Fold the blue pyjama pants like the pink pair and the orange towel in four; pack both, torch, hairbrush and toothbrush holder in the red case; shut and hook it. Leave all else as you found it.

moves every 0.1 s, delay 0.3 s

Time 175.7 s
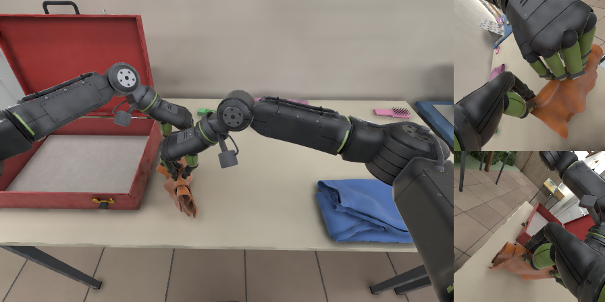C548 R473607326482598499402482493003t516533624i522551626m502551627r487547622l472549609e577568308 L470610357501600500400501493002t516466624i522449626m504449627r487453622l473451610e403560298 E500548

R527509498500500502500 L526508499e518500511
R527508498500500502500 L527507499500500501500e520503510
R527508499500500503500 L527507498e520505509
R527507499500500503500 L527506498501500501500e521502510
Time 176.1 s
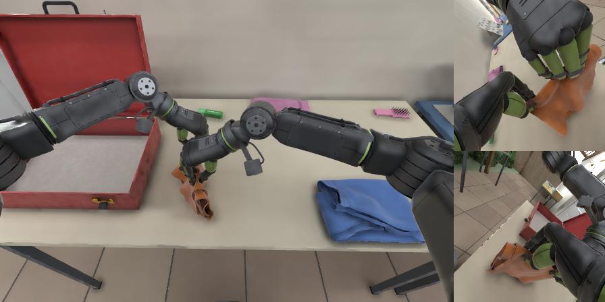C548 R482611326480598499402479493003t516533624i522551626m502551627r487547622l472549609e587572303 L479615356500600499400500493002t516466624i522449626m504449627r487453622l473451610e408562301 E500548

R526508498499500503500 L526507498501500502500
R526508499500500503500 L525507499
R525511499500500504500 L525508499500500501500
R525512499500500504500 L524510498500500502500
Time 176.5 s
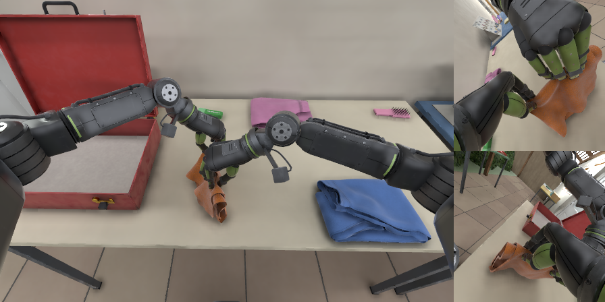C548 R494615326476597499403476493003t516533624i522551626m502551627r487547622l472549609e597576296 L491618356499600499400499493002t516466624i522449626m504449627r487453622l473451610e416563305 E500548

R524514499499500504500e515507483 L523511498
R523514499499500504500 L522512498500500501500
R523515499500500504500 L522513499500500501500
R522516499500500505500 L522513499500500502500
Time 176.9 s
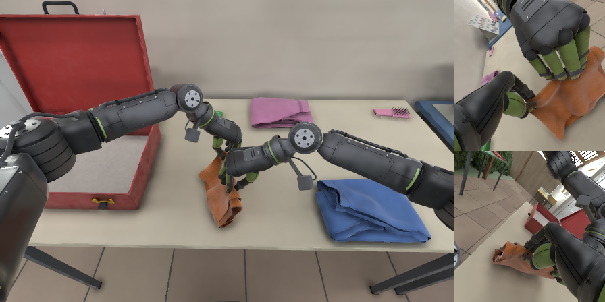C548 R506620326469595498405469493003t516533624i522551626m502552627r487547622l472549609e605580288 L503623356496600499400496493002t516466624i522449626m504449627r487453622l473451610e425565308 E500548

R522517499500500504500 L521513498
R521516498500500503500 L520514498
R520517499500500503500 L520515498
R519518499499500504500 L520515499501500501500
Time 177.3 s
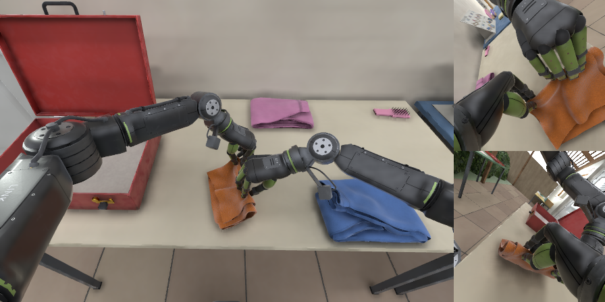C548 R514626325464593498407464493003t516533624i522551626m502552627r487547622l472549609e610584281 L511628356494600499400494493002t516466624i522449626m504449627r487453622l473451610e435568310 E500548

R520518499499500504500 L520514499e527504500
R520517499500500503500 L519513499500500501500
R518515498500500502500 L517511499500500501500
R515513499500500502500e501502496 L515509498
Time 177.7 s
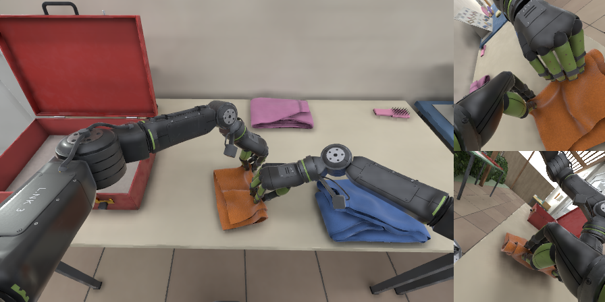C548 R524635325458591497410458493003t516534624i522552626m502552627r487547622l472549609e613587275 L521636356492600499401492493002t516466624i522449626m504449627r487453622l473451610e445572310 E500548

R511510499 L511506498501500501500
R507506499500500501500 L507503499
R503503499 L503501499
hold
